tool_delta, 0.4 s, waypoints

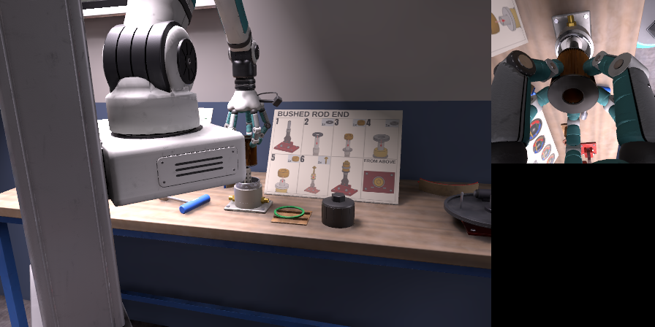R -5 239 1160, 0 100 0, -98 0 -18, 49, tips 0 -32 146, 31 -9 146, 19 26 146, -19 28 146, -31 -10 146. Camera 1268, -1 26 97, 100 4 0

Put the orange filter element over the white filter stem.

R501502550500500500485t500529484i461511475m477466475r523468477l536512477
